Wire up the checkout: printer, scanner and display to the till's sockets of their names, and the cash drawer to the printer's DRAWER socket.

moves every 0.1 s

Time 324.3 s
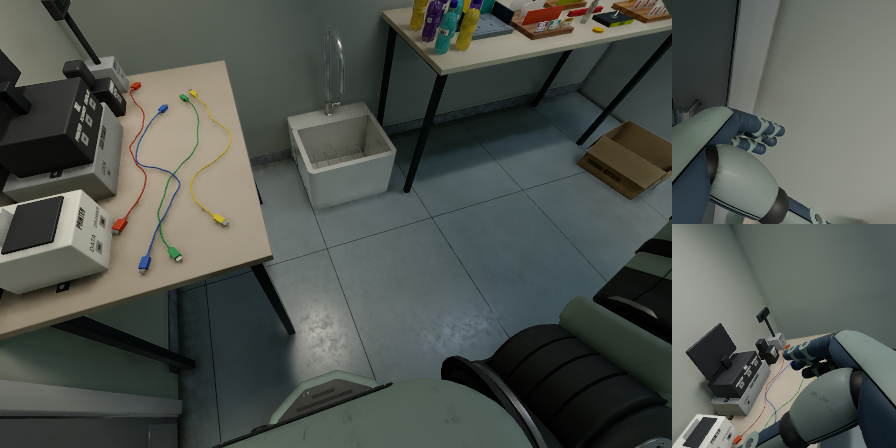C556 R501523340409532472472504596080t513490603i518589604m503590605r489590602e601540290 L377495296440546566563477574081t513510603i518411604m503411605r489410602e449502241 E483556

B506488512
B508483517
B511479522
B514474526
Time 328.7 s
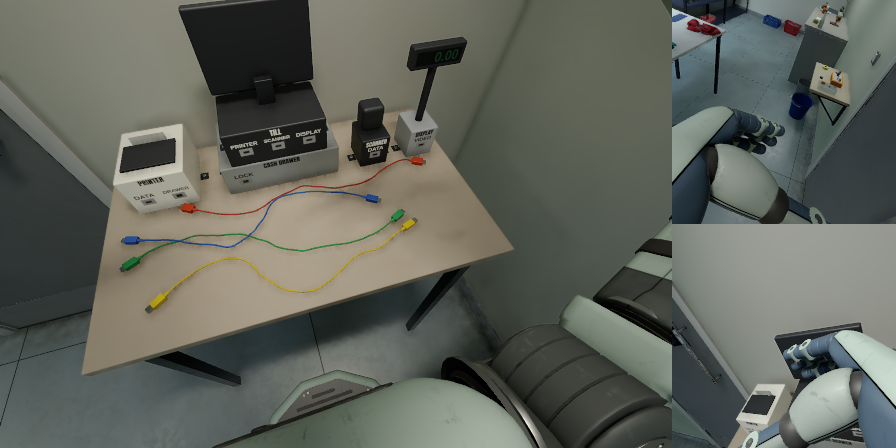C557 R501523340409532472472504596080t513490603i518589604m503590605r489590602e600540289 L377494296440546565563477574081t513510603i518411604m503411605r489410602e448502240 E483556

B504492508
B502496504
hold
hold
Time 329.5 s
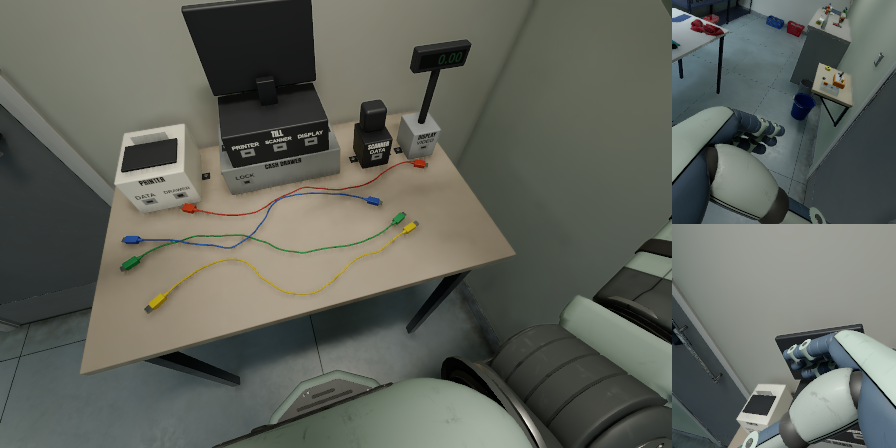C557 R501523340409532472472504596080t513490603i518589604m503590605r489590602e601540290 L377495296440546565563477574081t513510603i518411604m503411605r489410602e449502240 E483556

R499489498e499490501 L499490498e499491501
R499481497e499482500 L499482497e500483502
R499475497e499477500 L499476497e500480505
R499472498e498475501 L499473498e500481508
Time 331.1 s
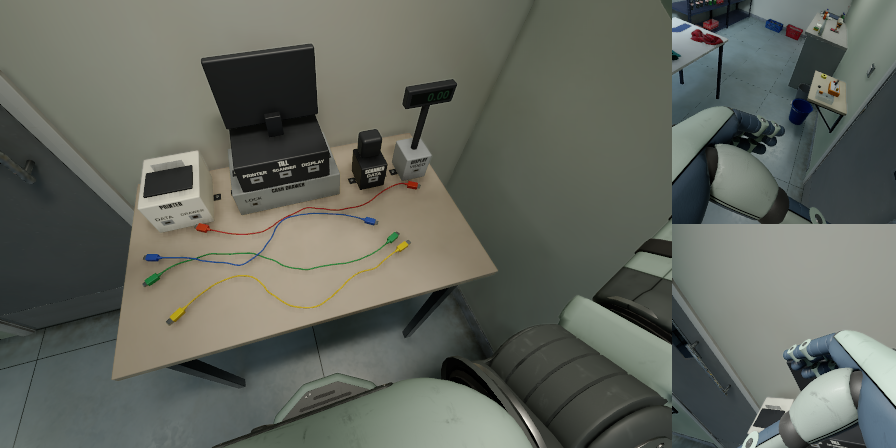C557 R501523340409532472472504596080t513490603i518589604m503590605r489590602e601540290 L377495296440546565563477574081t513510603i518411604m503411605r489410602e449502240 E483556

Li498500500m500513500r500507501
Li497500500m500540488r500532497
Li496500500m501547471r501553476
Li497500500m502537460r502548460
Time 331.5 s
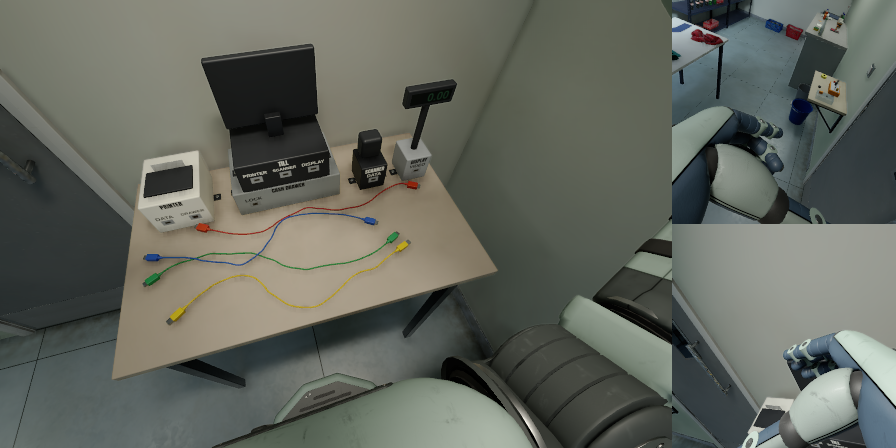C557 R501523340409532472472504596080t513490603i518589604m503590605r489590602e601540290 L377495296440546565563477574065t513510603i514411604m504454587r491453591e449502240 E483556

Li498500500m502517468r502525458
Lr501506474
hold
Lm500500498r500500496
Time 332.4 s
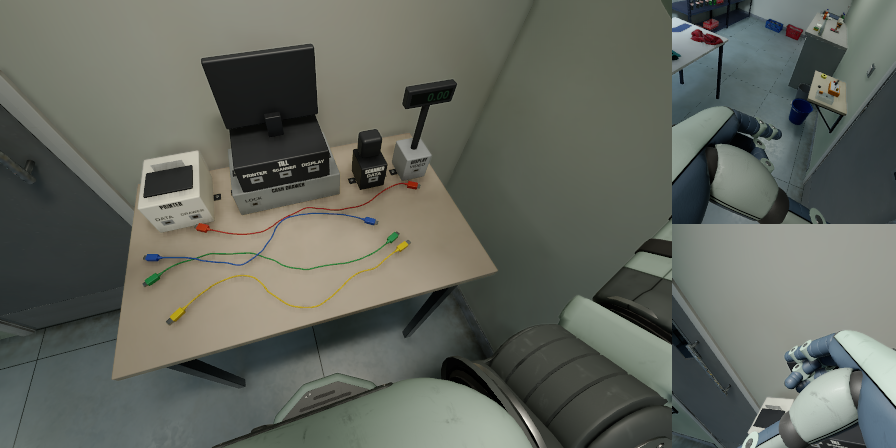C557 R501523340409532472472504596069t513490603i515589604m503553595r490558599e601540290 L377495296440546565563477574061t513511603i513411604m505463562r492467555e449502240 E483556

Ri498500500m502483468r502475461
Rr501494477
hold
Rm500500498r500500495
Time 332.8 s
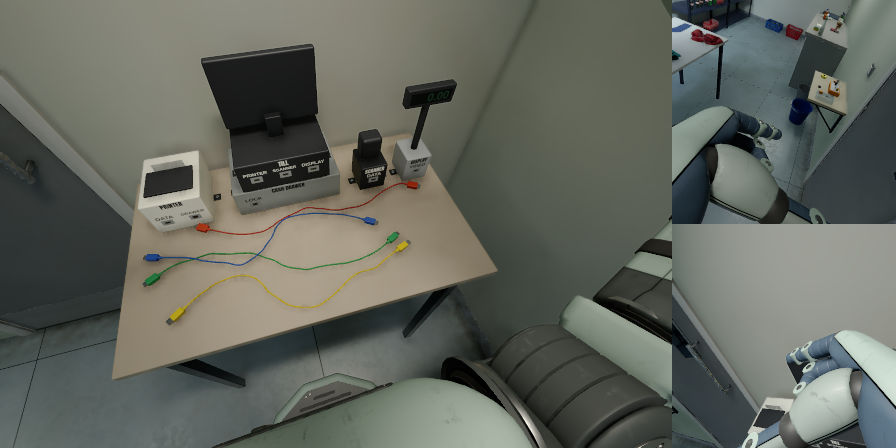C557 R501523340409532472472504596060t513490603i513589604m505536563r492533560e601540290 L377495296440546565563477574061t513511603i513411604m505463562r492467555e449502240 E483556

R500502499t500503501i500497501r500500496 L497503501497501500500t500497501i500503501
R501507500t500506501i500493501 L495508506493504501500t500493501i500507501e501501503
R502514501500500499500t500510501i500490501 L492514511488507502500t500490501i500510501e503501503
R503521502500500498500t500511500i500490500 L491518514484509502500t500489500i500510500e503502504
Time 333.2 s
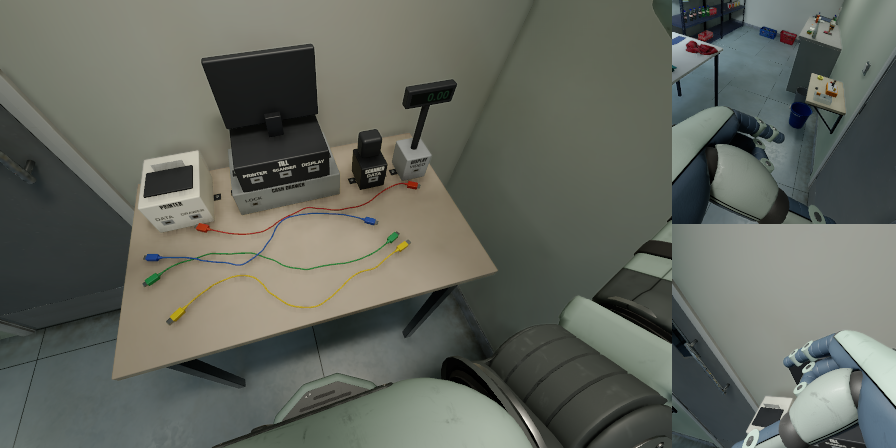C557 R501526341409532472472504596051t513495605i513582605m505537562r492533556e602541290 L376498299443552564568485572051t513504605i513418605m505463562r492467555e449502241 E483556

R505528504500501496500t500511500i500490500 L490523517481511503500t500489500i500510500e499503507
R506535505500502493500t500511500i500490500 L489527520479513503500t500489500i500510500e495503508
R506541505500502488500t500506500i500494500 L489530522478514503500t500494500i500506500
R507545506501503484500t500505500i500494500 L489532522478514503500t500495500i500506500
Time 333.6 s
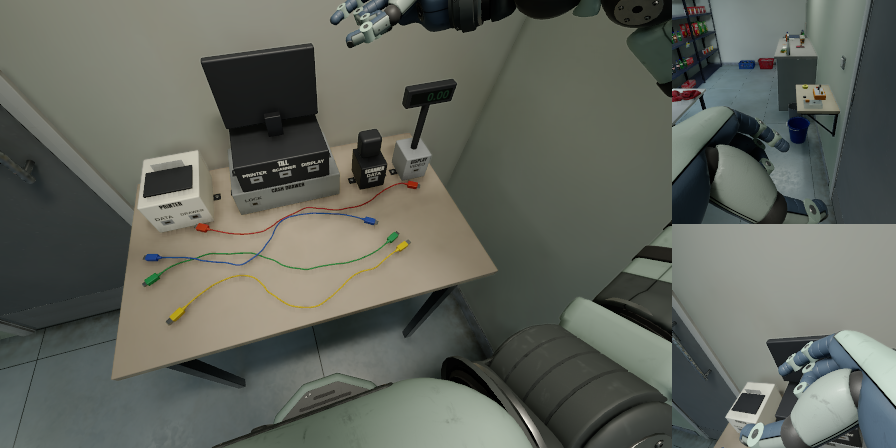C557 R504541343413541474475507596033t513508604i513570605m505537562r492533556e604545290 L372509308451568555579509560033t513492604i513430605m505463562r492467555e448503244 E483556

R507545506501504481500t500503500i500496500 L492535521478515503500t500497500i500504500
R506543506500504479500t500503500 L494538520477515503500t500497500
R505540505500505478500t500504500 L497541518477515503500t500501500i499500500
R505537504501505477500t500508499i500491499m500500499r500501499 L499545518478515502500t500491499i500510499m500500499
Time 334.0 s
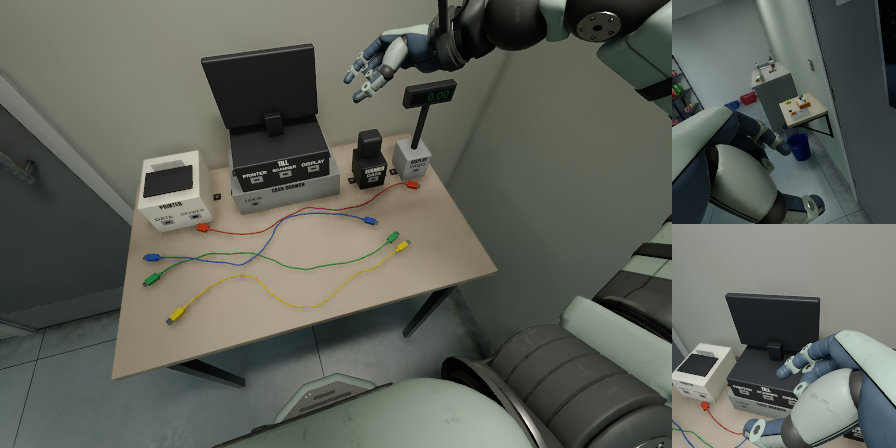C557 R508560346427565479484513598028t513511604i513566605m505537562r492533556e601541291 L370526316457581539589529535028t513489604i513433605m505463562r492467555e446504248 E483556

R504534504501504477500t499500500i500499500m500499500r500501500 L502549516478516501500t500499500i500501500m500501500
R503533504500504478500t500504500i500496500m500499500 L505554513478516500500t500495500i500504500m500501500
R503533504500505478500t500498500i500504500m500500501 L507557510478515500500t500502500i500496500m500500501
R503533504501505478500t500499500 L509559509478515500500t500501500
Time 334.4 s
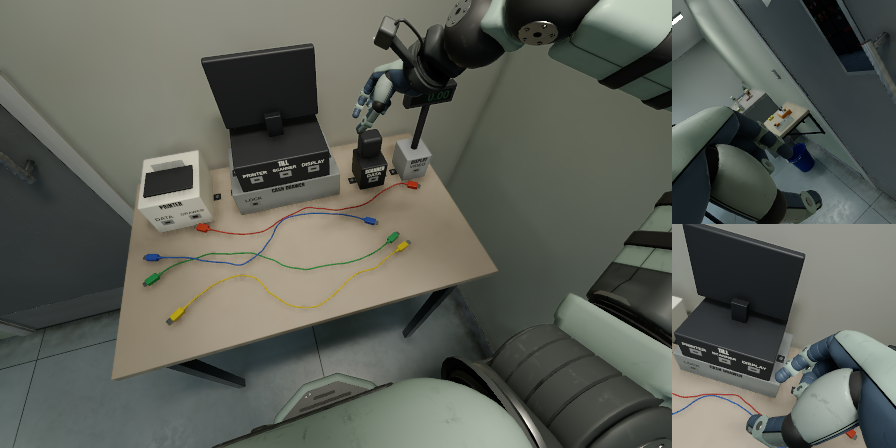C557 R511576349450585483495517598022t513515604i513563605m505536562r492534555e592533294 L372548322463591520593537503022t513486604i513437605m505464562r492467555e444506252 E483556

R503532505501504478500i499503500 L510560507478516500500i500497500e492508515
R503532504500504478500 L510561504479517500500e491509515
R503532504500505478500 L510561502480518500500
R503533504500505478500 L510561501480518500500
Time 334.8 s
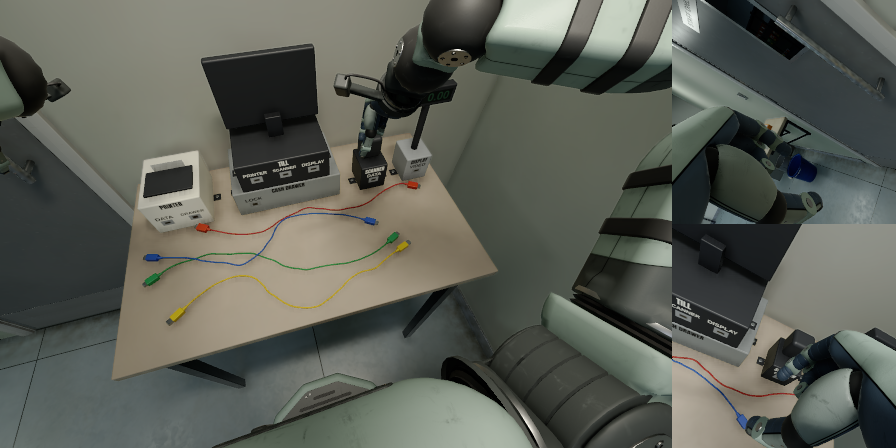C557 R513588351475596485505517598025t512513604i512566605m505537563r492534556e577526299 L376571324465594502590535474025t513487604i513434605m505464563r492467555e442510258 E483556

R503533504500504478500 L509559502481519500500
R503535504501504478500e446494511 L508558503482520500500
R503537504501504479500e440496508 L507556504484522501500
R503538505500504479500e438504509 L507555505485523502500
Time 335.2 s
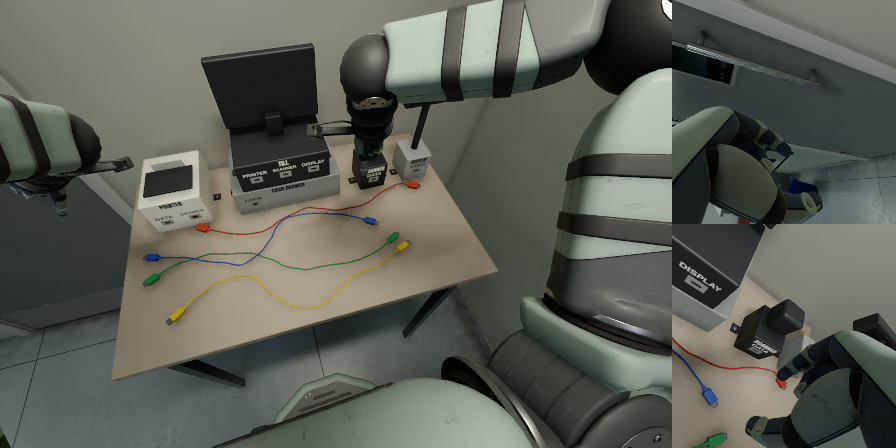C557 R515603353505599486516513598025t512513604i512566605m505537563r492534556e556523304 L380596325462591486577523441025t513487604i513434605m505464563r492467555e439517267 E483556

R504541505500505478500e434514510 L506553505486523502500
R506545506500505478500e434525510 L506553506487523503500
R507548506501504480500e436533508 L505552506489524505500
R507549507501503482500 L505551506490524506500
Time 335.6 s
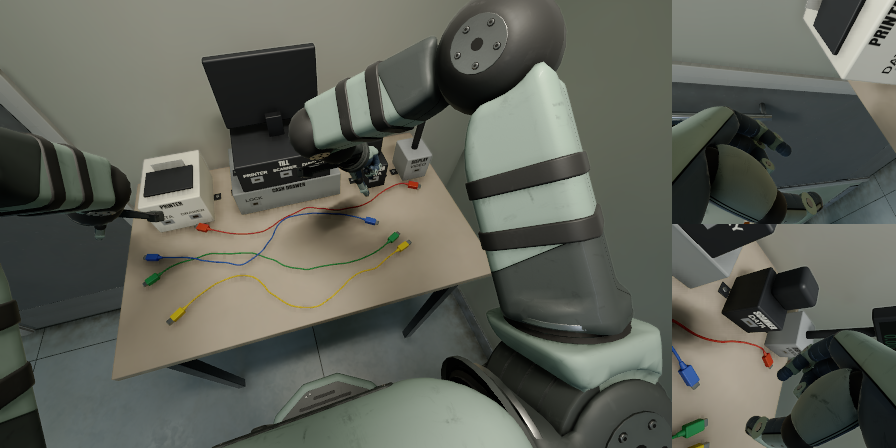C557 R519623356538591484527506596025t512513604i512566605m505537563r492534556e530532308 L382622328451585483548510413025t513487604i513434605m505464563r492467555e437527276 E483556

R507548506501503485500 L505549505491524507500
R507546504500502489500 L504547504493523508500
R505541503500501493500 L503542503495521509500
R504534501 L502536501496518509500
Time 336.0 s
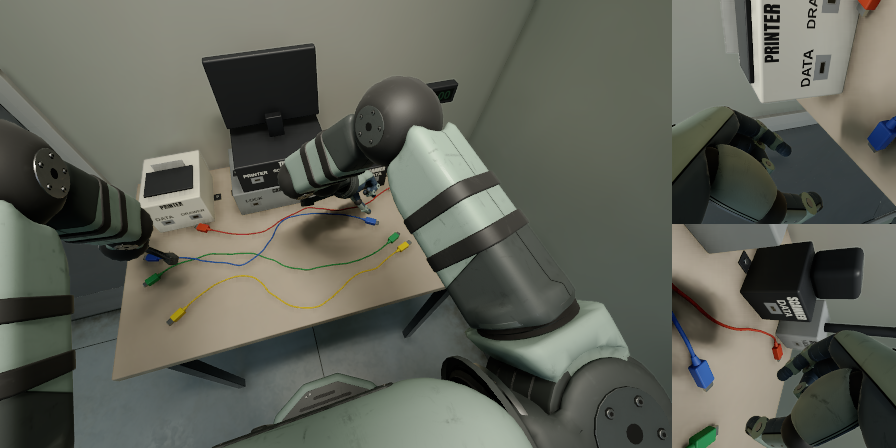C557 R522643359553583483530501595025t512513604i512566605m505537563r492534556e516551311 L383642331437577492516503401025t513487604i513434605m505464563r492467555e436542285 E483556

R502526500 L500528499497514509500
R501518499 L500522498498511508500
R501510499 L500514497499507505500
R501504499 L501506498500503502500
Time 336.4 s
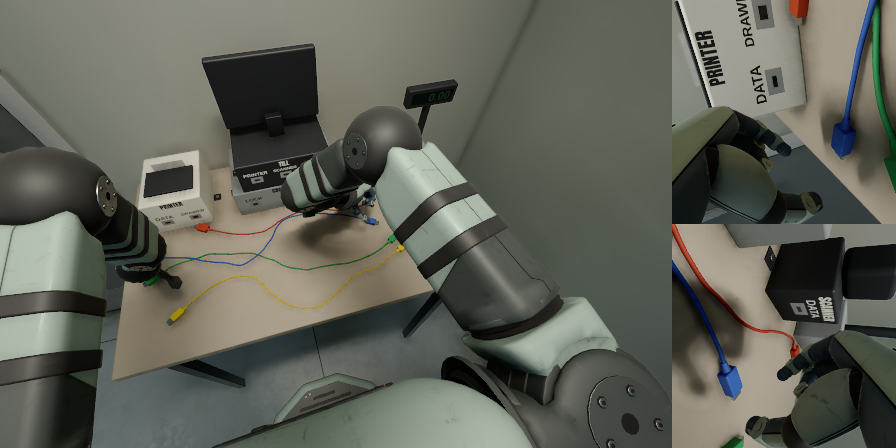C557 R522651359553583483530500595025t512513604i512566605m505537563r492534556e514558312 L383652331429570501499500400025t513487604i513434605m505464563r492467555e436552289 E483556

L500500499500501501500
L501499499
hold
hold
hold
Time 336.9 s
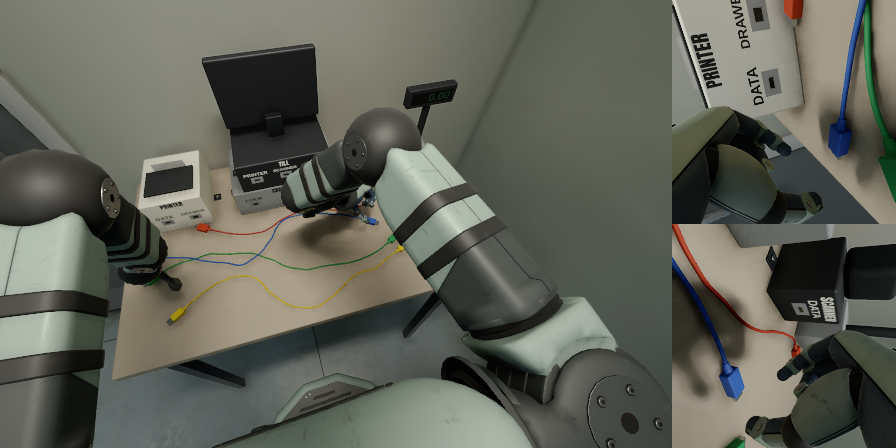C557 R522652359553583483530500595025t512513604i512566605m505537563r492534556e514559312 L383652331428569502498500400025t513487604i513434605m505464563r492467555e436552289 E483556

R502498498 L501498498
hold
hold
hold
R502503501500501500500t500502500i500498500 L501503501t500498500i500501500
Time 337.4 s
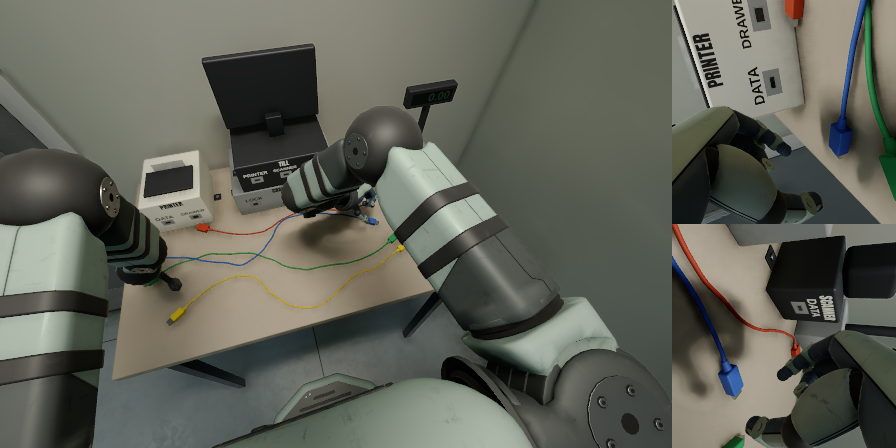C557 R522651359553583483530500595025t512513604i512566605m505537563r492534556e514558313 L383652331428569502498500400025t513487604i513434605m505464563r492467555e436552289 E483556

R503507502t500505500i500495500 L503507503500499500500t500495500i500505500
R504513503500501500500 L505512505
R505516505t500505500i500495500 L506515506500499500500t500495500i500504500
R505519504500501500500i501496500m500500499 L505518505500499500500i500503500
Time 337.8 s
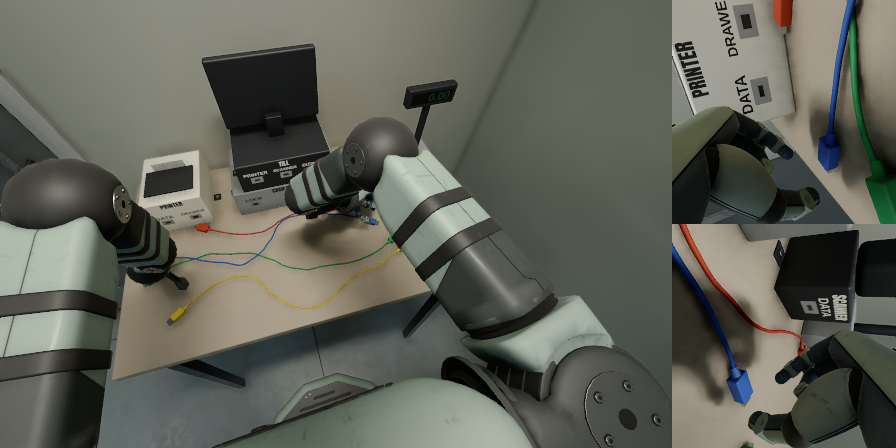C557 R524656361553583482532501595018t513518604i512561605m505537563r492534556e514563313 L384657333428570501499500400019t513482604i513439605m505464563r492467555e436557290 E483556

R504518502t501516496i502484496m500500498r500500498 L503519503t501485497i502515497m500500498r500499498
R502515500t500501500i500499500m500500499r500499500 L502516501t500499500i500502500m500500499r500499500
R501510499t501509498i501492498r500500499 L501510499t501490498i501510498m500500499r500500499
R500505498t500493502i499507502m500500501r500500501 L501504499t500507501i499493501m500500501r500500501
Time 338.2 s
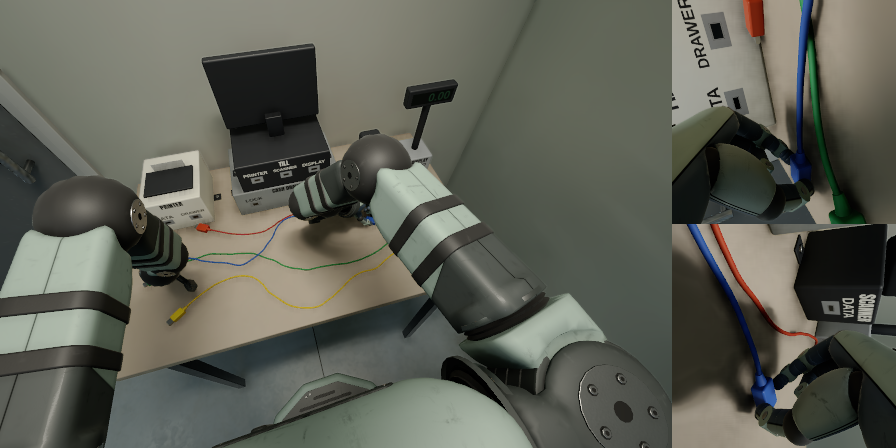C557 R525663361553583481532501595008t513525603i513554604m505537561r492534555e514569314 L385663334428570500500500400008t513476604i514446604m505464562r492466555e436563291 E483556

Lt500505501i499495501
R501500499t500493501i499507501 Lt500507501i499493501
Rt500497500i500503500 L500500499t500505501i499495501
Rt500503500i500499500 Lt500499501i499499501
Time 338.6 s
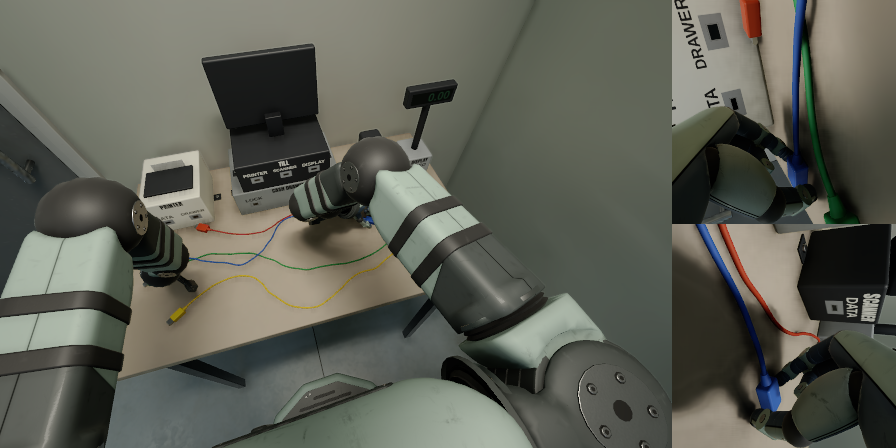C557 R525663361553583482532500595015t513520604i513558605m505537562r492534555e513570314 L385664334428569500500500400015t512480604i513442605m505464562r492466555e436564291 E483556

R500499499t500506500i500496500 Lt500495500i500504500
L500499499t500494500i500506500
Rt500505500i500496500 Lt501493500i501507500
Rt500504500i500496500 Lt501495500i501506500
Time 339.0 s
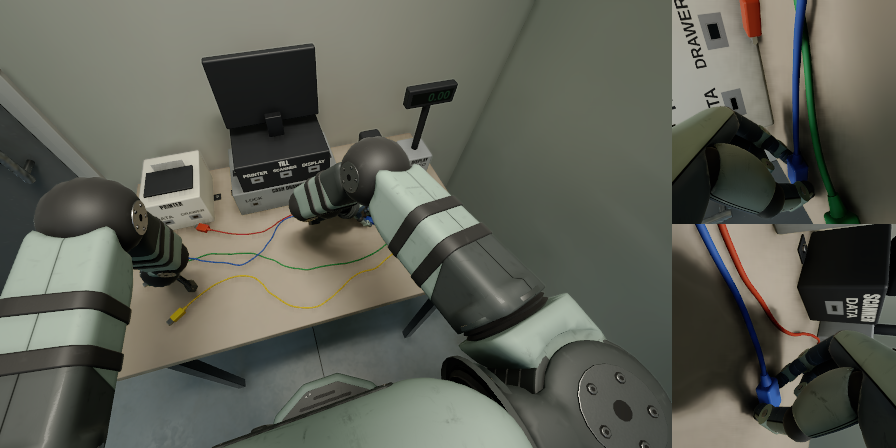C557 R525663361553583482532500595008t513525604i513555605m505537562r492534555e513570314 L385664334428570500500500400009t512476605i512445606m505464562r492466555e436564291 E483556

Rt500504500i500496500 Lt501495500i501507500
R501499499t500504500i500496500 Lt500495500i501507500
Rt501506498i501494498 Lt501492498i502510497
Rt502520492i504480492m500500498r500500498 Lt502478491i504523490m500500498r500500498
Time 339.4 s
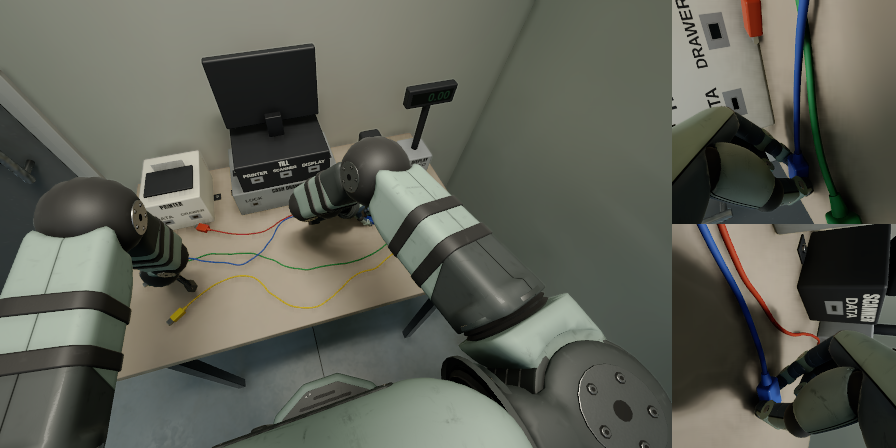C557 R524663361553583482532500595005t513527605i513553606m505537562r492534555e513570314 L385663334428569500500500400005t512473605i513448607m505464562r492466555e436564291 E483556

Rt504532483i506469483m500500497 Lt505466481i507534479m500500497
Rt505534480i507467480r500500497 Lt505464478i507535477r500500498
Ri505466480m500500497 L501500499t506463479i508537477m500500497r500500498
Rt506533481m500500497r500500498 Lt505466482i507534480m500500497r500500498
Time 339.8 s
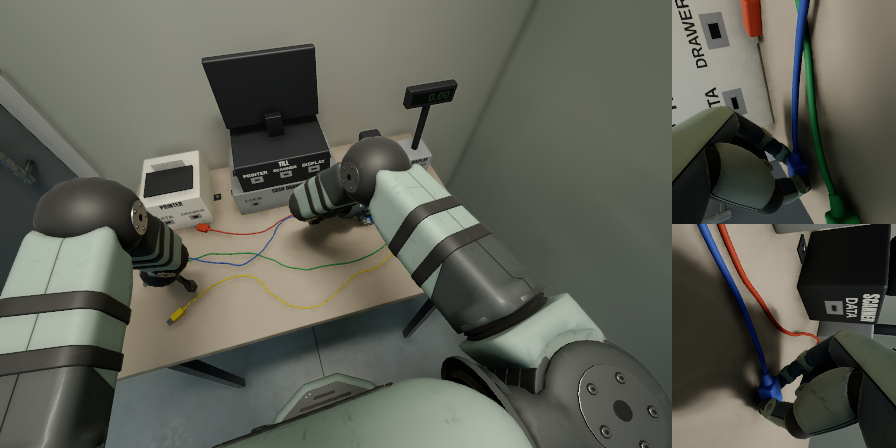C557 R525663361553583482532500595001t512530603i514552605m505537559r492534553e513570314 L385664334428569500500500400002t512471604i513449606m505463560r492466553e436564291 E483556

Ri507466480r500500498 Lt506464479i508536477r500500498
Rm500500497r500500498 Lt505469484i507531483m500500497r500500498
Lt504476490i505524489r500500498
R501498499t506530484i506469483m500500498r500500498 L500498499t503483494i503518493m500500497r500500498
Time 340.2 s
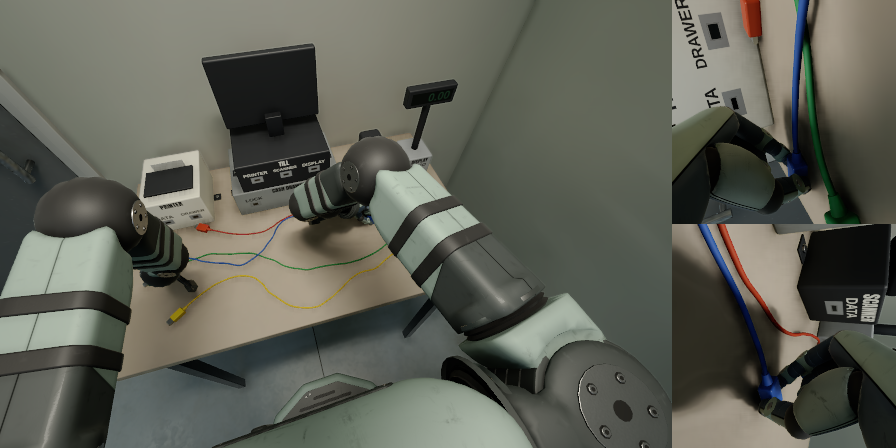C557 R525663361553583482532500595002t512530603i513552605m505537555r492534550e513570314 L385664334428570500500500400003t512472604i513449606m505463556r492466550e436564291 E483556

R501492499t505525488i505474487m500500498r500500498 L500494499t502486496i502515495r500499498
R501485499500499500500t505521491i504477490m500500498 L501488499t502487496i502513495m500500498r500499498
R501479499500495500500t504519493i503480492m500501498r500501498 L503480500t502488496i502512496m500499498r500499498
R502477499500489500500t503517494i503482493 L507473501t502489497i502511497
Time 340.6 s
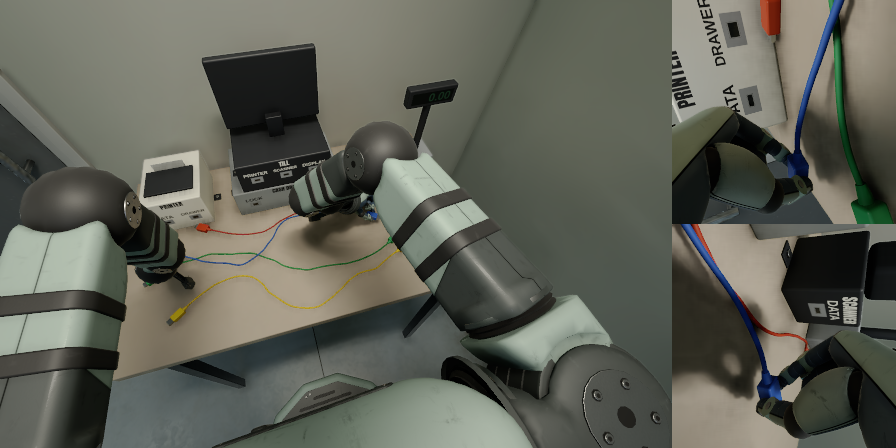C557 R525657361554583484527500596003t513529604i513552605m506537553r492535548e515564313 L386658334428570500500500400004t513472605i513449606m506463553r492465548e437559290 E483556

R503481500500482500500t502516494i503483494 L517471502500503500500t501490497i502510497r500499499e508474495
R503486500500477500500t502515494i503484494r500501499 L529471505500506500500e506472493
R504490500500474500500t502514495i503485495 L539475507500510500500i501510497e508475493
R504492500500473501500i502485495 L544480508500514500500t501491497i501509497m500500501e504478493
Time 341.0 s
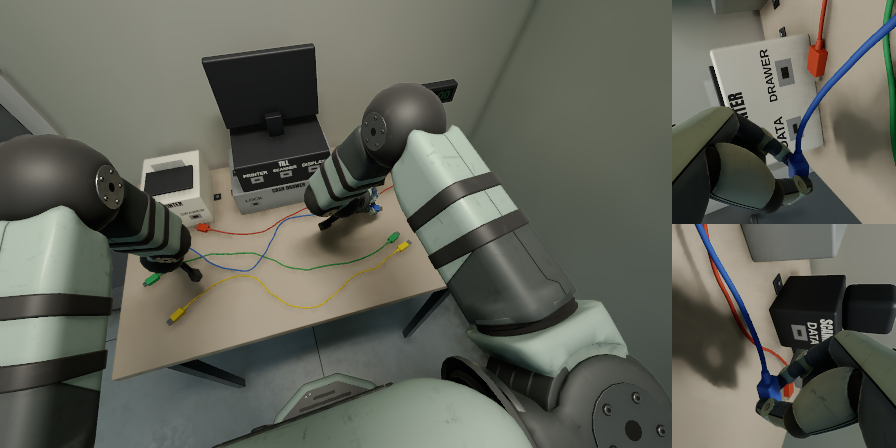C557 R526651363556583503494501600003t514529604i514552605m506538553r492536547e519552313 L398647337429570508489500401005t513473605i513448606m506462553r492464547e440548288 E483556

R505494500501473501500t501513495i502486495 L547484508500518500500r500500501e504481493
R505494500501473501500 L546486509500521500500t501491498e498483492
R505496501500473500500 L545488508500522500500e499485493
R505496502500473500500t501513496 L542488507501522500500m500500501
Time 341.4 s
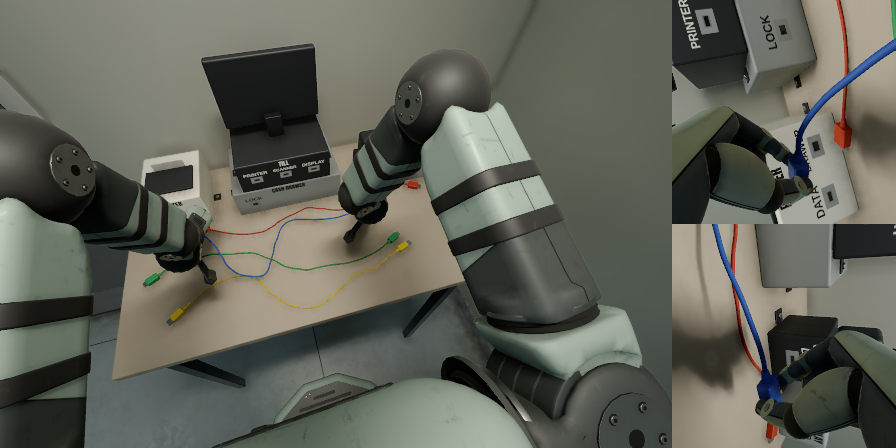C557 R528650364550583524456501590004t514529604i513552605m506538553r492536547e527544314 L417642341434569529460500409005t512473605i513449606m506462554r492464548e441540285 E483556

R506498502500473501500 L540489507501522500500e504489495
R507499502500473501500 L538490506500522499500i501508498e494491494
R506498502500472500500i502487496 L537490506500523499500t501490497i501509497e493493495
R505498502500472500500 L536489507500523500500t501489497i501511497e499495497
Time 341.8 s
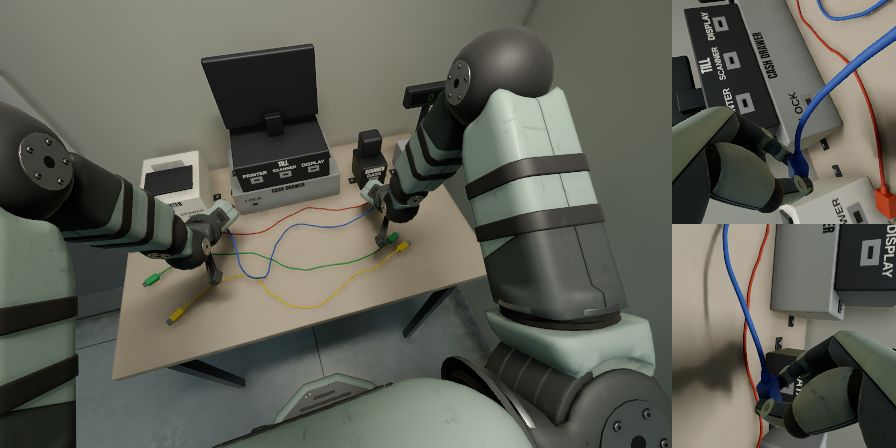C557 R530649366537583542425501566004t514528604i513552605m506538553r492536547e539539315 L434637344447570549432500426005t512473605i513448606m506462554r492464548e440535282 E483556

R505499503500472501500 L538489507500523500500t502488496i502512496m500500499
R506500503500472501500 L540489507500522500500t502489497i502511497r500500499
R506499504500472501500 L542489508500522499500t501491498i501509498e499500500
R505499505500472501500 L544488509500522499500r500501500e493501500
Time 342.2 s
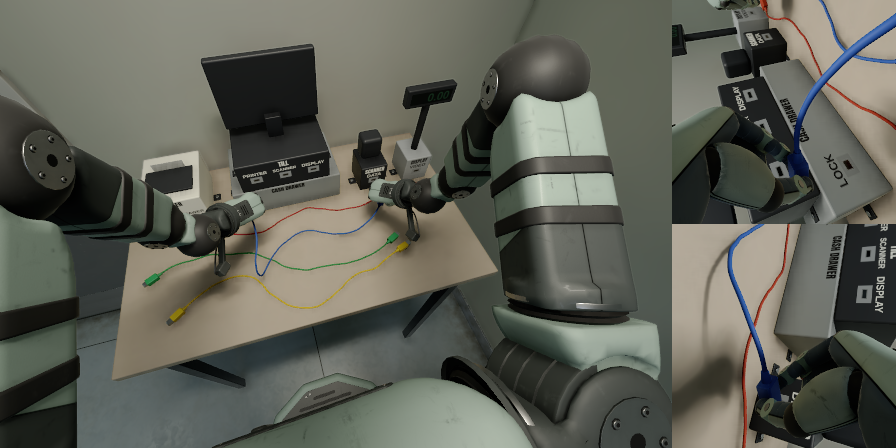C557 R532649368518583553405500532004t514529604i513552605m506538553r492536547e550542317 L451633348465570563412500452005t513473605i513448606m506462553r492464547e442533281 E483556

R504500506501472501500 L545488510501520499500t501491497i501510497m500500501e500502501
R503500506501472500500 L544489511501517500500i502509497r500500501e503503502
R504500507500474500500 L540490513500512500500e502505503
R503501509500476501500 L533492515500508500500e504506504
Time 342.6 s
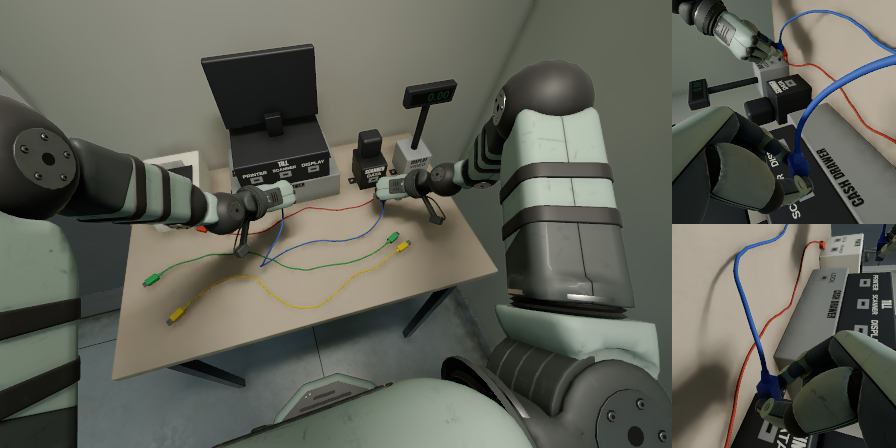C557 R533650371499583556400500497004t514529604i513552605m506538553r492536547e557549319 L468629353479569569404500471005t513473605i513448606m506462554r492464548e443534281 E483556

R501502510500480501500 L521497517
R499503512500484500500 L510502518500502499500
R497503513500491500500 L501504515
R496503512t500512496i502486495 L497503510
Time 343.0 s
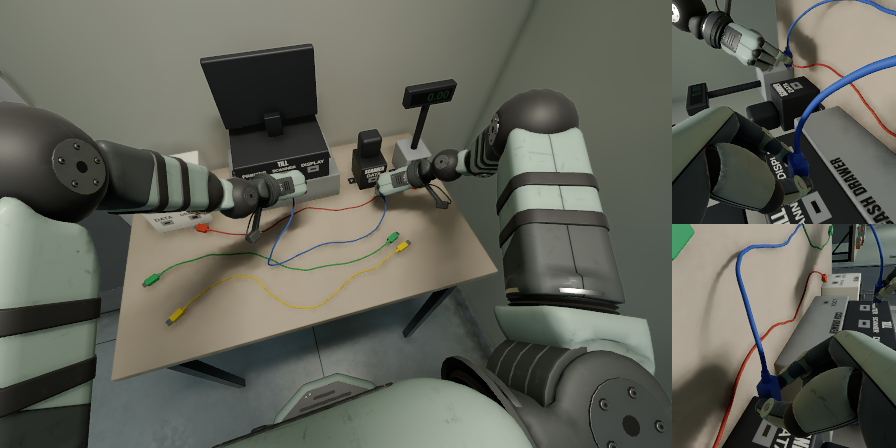C557 R532651377485583554403500474004t514529604i513552605m506538553r492536547e560558320 L474630361482570569403500475005t513473605i514448606m506462554r492464548e444538283 E483556

R496501506 L497501504
R499500501
hold
hold
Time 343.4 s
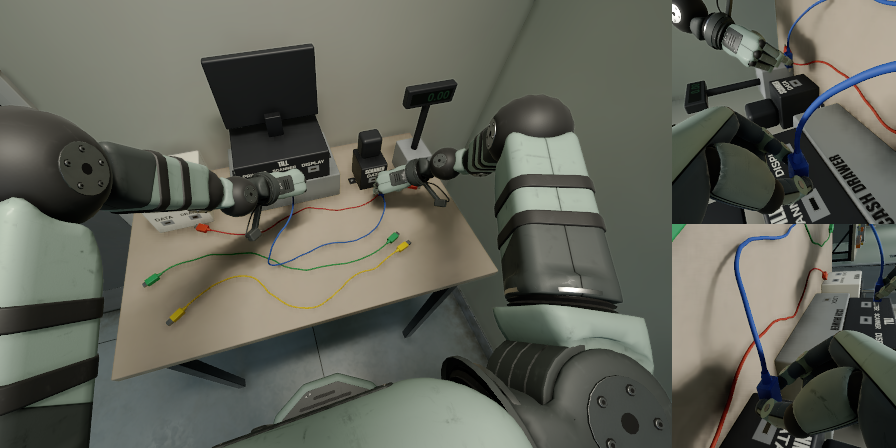C557 R532652378485583554403500474004t513529604i513552605m506538553r492536547e561560321 L474630362482570570403501475005t513473605i514448606m506462554r492464548e444539284 E483556

hold
hold
R498499498 L498499499
R497499498 L498499499
hold
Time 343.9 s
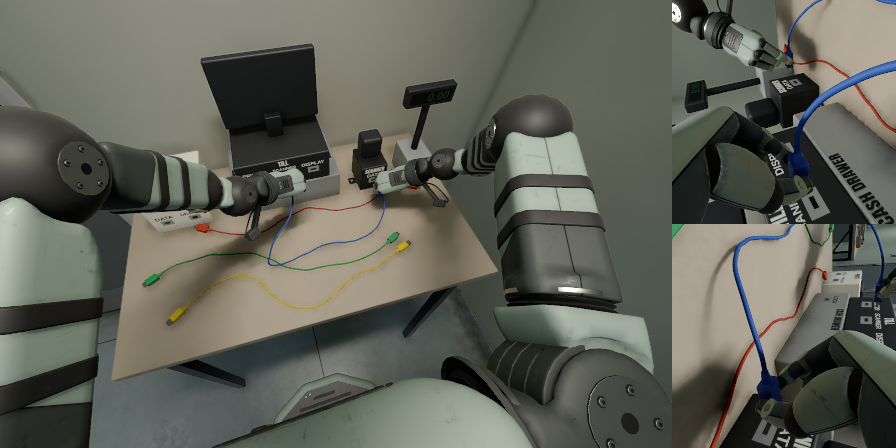C557 R532652378485583554403500474004t513528604i513552605m506538553r492536547e560560321 L473630362482570570403501475005t513473605i514448606m506462554r492464548e444539284 E483556

hold
hold
R499500502 L497502502
R498502506500499499500 L496504506
R498505509 L495506508
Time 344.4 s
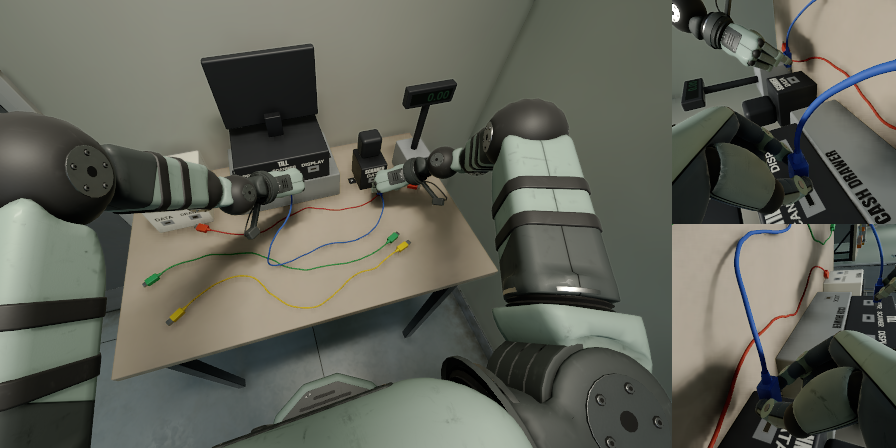C557 R531653380485583554403500474004t513528604i513552605m506538553r492536547e560562321 L473631364482570569403501475005t513473605i514448606m506462554r492464548e443541285 E483556

R498505508499499499500 L495505508
R498505507 L495505506
R498503506500499500500 L496503505
R498501504 L497502504
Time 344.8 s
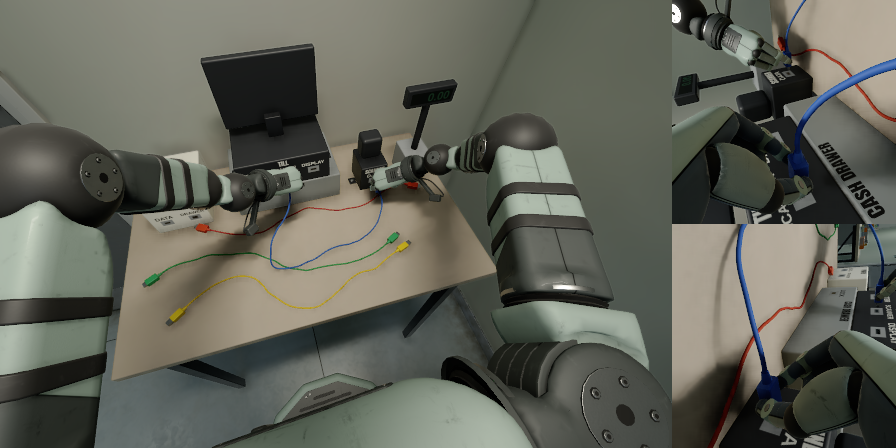C557 R531655383485584553404501472004t513528604i513552605m506538553r492536547e561567322 L471633367482570569403501475005t513473605i514448606m506462554r492464548e443544286 E483556

R498499503500499500500 L497500503
L498499501
hold
hold
R499499498 Lt502492498
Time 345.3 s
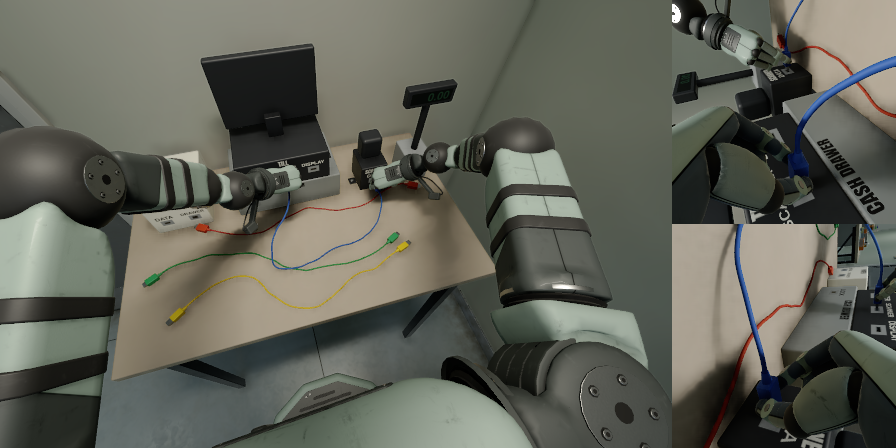C557 R531655384485584552404500472004t513528604i513552605m506538553r492536547e561569322 L471633368482570570403501475005t513473605i514448606m506462554r492464548e442545287 E483556

hold
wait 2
L500499498
hold
hold
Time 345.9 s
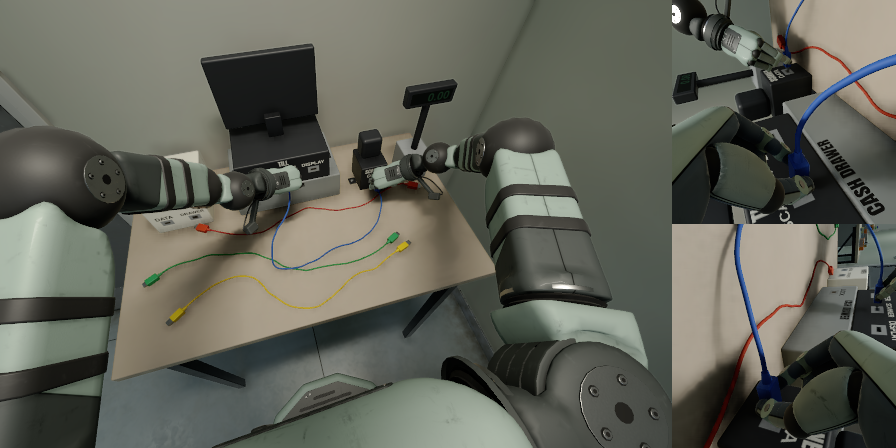C557 R530655384485584552404500472004t513528604i513552605m506538553r492536547e561569322 L471633368482570570403501475005t514473605i514448606m506462554r492464548e442545287 E483556

hold
L500499500
R498498499 L500499501
R498498500 L500499502
R498498501 L499499502
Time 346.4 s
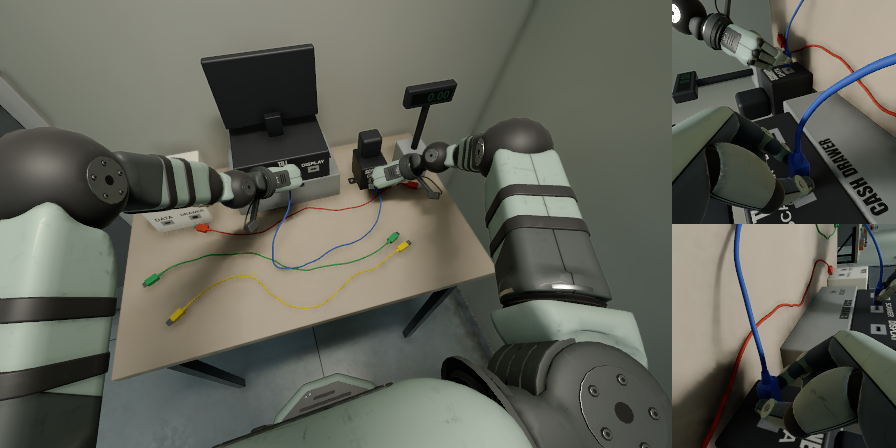C557 R530655385485584552404500472004t513529604i513552605m506538553r492536547e561569322 L471633369482570570403501475005t514473605i514448606m506462554r492464548e442545287 E483556

R498499502 L498499502
R498499502 L498499502
R499499502 L498499502
R499498502 L497499503t500490497
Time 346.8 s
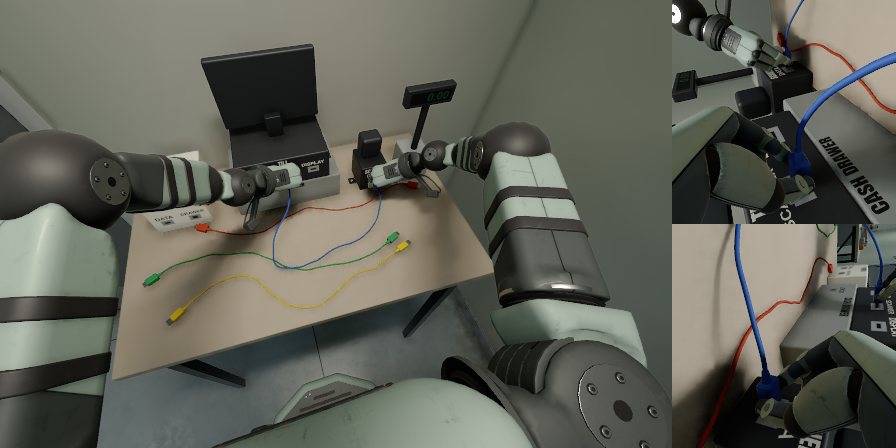C557 R530655387485584552404500472004t513528604i513552605m506538553r492536547e561571322 L471633370482570569403501475005t514473605i514449606m506462554r492464548e442546288 E483556

Lt500489497i501510497
Lt500487496i501512496m500500499r500500499
Lt500486496i501513496
Lt500484495i501514495
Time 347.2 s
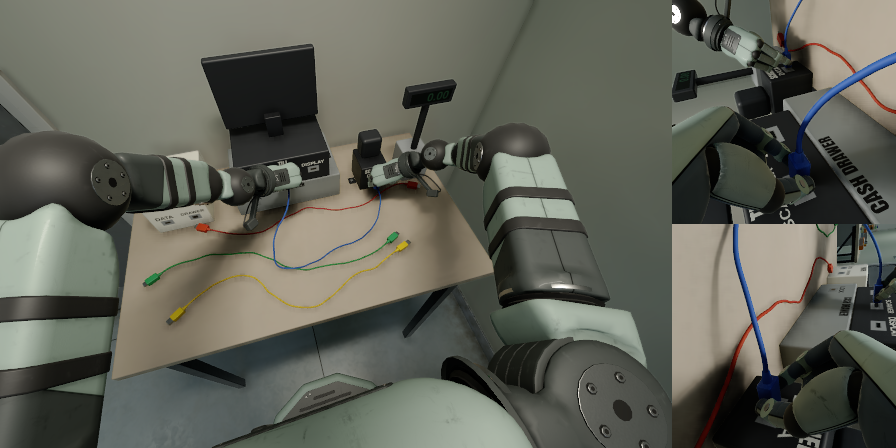C557 R530655387485584552404500472004t513528604i513552605m506538553r492536547e561571323 L470633371482570569403501475005t514473605i513449606m506462554r492464547e442547288 E483556

R499500501t499516494i503483493 L498498502501500501500t501479493i503519493
R498500502502497498500t501527487i505473486m500500501r500500501 L497498504500501502500t502469485i506529485
R498500504503494496500t503534481i507467480 L496499506500502503500t504462479i508535478
R498499505504492495500i507467480 L496499508500503504500t504462478i507536477
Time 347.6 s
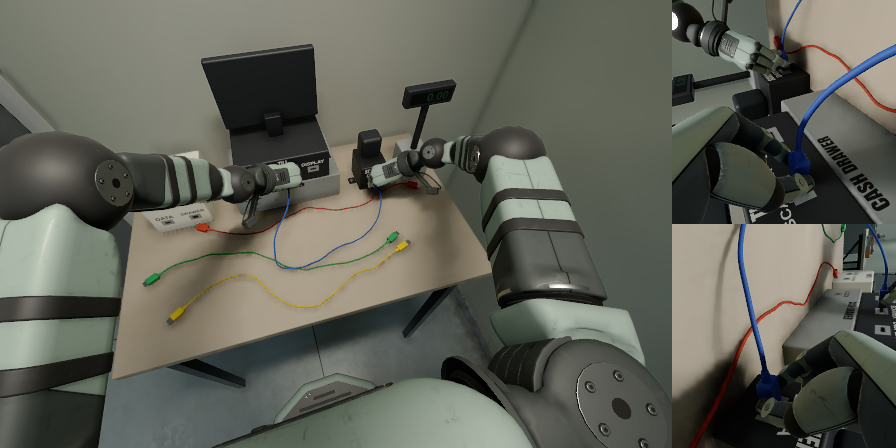C556 R530655388485583553406505467002t514529604i514551605m506538553r492536548e560572323 L470634371482570569403498477003t515472605i514450605m506462553r492464547e442547289 E483556

R497499506504492495500t503534481m500500499 L495498510500503505500
R496500508503494496500i507466479m500500499r500500499 L494498511500503505500m500500499
R496500509502495497500 L493499513500503504500t501463479
R497500508501496497500 L492499513500503504500
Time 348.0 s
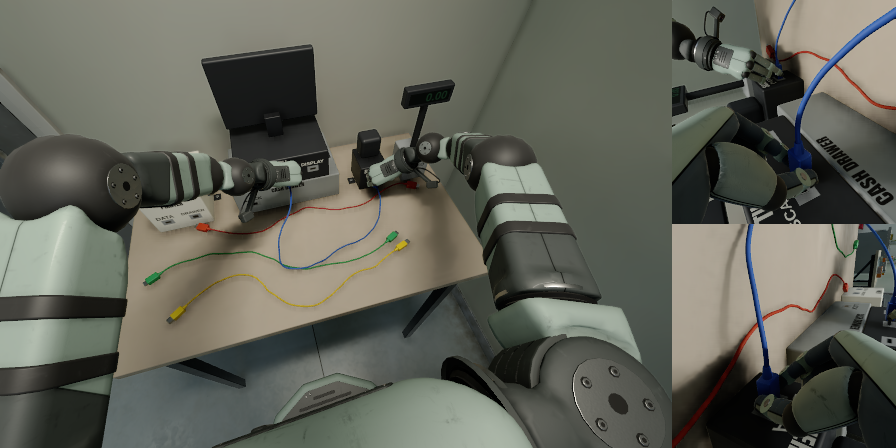C556 R529655391485582554410511458002t516530604i513552605m506538553r492536547e559577324 L470633373483571568402492483002t520471604i514450605m506462553r492464547e443548290 E483556

R497500509501497498500 L491499514501502503500
hold
R498500508
Rt498532482
